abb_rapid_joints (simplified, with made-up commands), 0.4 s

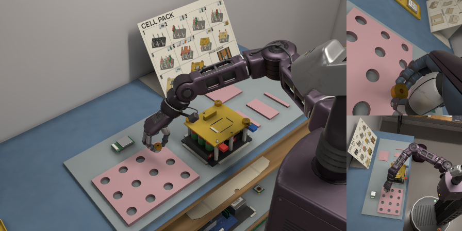R joints 93 41 -106 94 100 -39 -15, 536 -73 949, 1 0 -100, 47 88 0, 17, tips 12 24 104, 20 54 105, 5 53 105, -8 35 48, -18 35 43. Torso joints 676. Base. Camera -23 449 1708, 52 -56 -65, -75 -65 -4
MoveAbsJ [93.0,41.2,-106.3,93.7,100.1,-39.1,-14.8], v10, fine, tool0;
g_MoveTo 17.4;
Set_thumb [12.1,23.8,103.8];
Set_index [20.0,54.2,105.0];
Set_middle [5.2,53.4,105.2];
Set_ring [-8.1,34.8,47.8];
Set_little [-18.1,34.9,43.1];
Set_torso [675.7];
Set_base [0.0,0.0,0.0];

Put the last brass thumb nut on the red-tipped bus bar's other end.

MoveAbsJ [91.2,53.3,-100.1,100.8,113.5,-51.5,-43.3], v200, fine, tool0;
g_MoveTo 2.8;
Set_thumb [12.7,33.9,100.9];
Set_index [19.2,48.7,103.4];
Set_middle [4.9,47.9,103.2];
Set_ring [-9.1,35.8,46.8];
Set_little [-17.9,35.1,43.2];
Set_torso [680.1];
